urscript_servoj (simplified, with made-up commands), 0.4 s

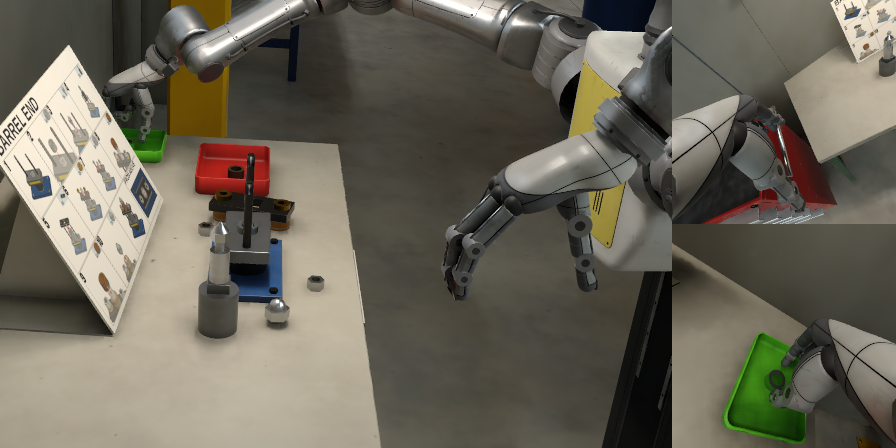R joints 90 61 -116 66 88 -31 50, 823 -500 35, 0 -1 -100, 97 -25 0, 24, tips 14 23 134, 16 79 136, 7 47 80, -11 43 71. L joints -8 87 54 123 95 -98 30, 417 530 319, 0 0 -100, -100 0 0, 104, tips 9 10 133, 25 -112 135, 7 -113 135, -11 -113 131. Torso joints 589. Base. Camera 725 1292 750, -16 -88 -44, -99 13 8
right: servoj([1.5670, 1.0664, -2.0270, 1.1586, 1.5273, -0.5431, 0.8692])
right: rq_move(197)
right: set_thumb([0.014, 0.023, 0.134])
right: set_index([0.016, 0.079, 0.136])
right: set_middle([0.007, 0.047, 0.080])
right: set_ring([-0.011, 0.043, 0.071])
left: servoj([-0.1322, 1.5256, 0.9451, 2.1430, 1.6594, -1.7187, 0.5179])
left: rq_move(0)
left: set_thumb([0.009, 0.010, 0.133])
left: set_index([0.025, -0.112, 0.135])
left: set_middle([0.007, -0.113, 0.135])
left: set_ring([-0.011, -0.113, 0.131])
set_torso([0.589])
set_base([0.000, 0.000, 0.0000])

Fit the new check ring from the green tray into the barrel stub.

right: servoj([1.5434, 1.0563, -2.0273, 1.1506, 1.5051, -0.5227, 0.8908])
right: rq_move(221)
right: set_thumb([0.015, 0.030, 0.134])
right: set_index([0.016, 0.070, 0.136])
left: servoj([-0.1322, 1.5252, 0.9459, 2.1435, 1.6595, -1.7196, 0.5179])
set_base([0.000, 0.000, 0.0001])
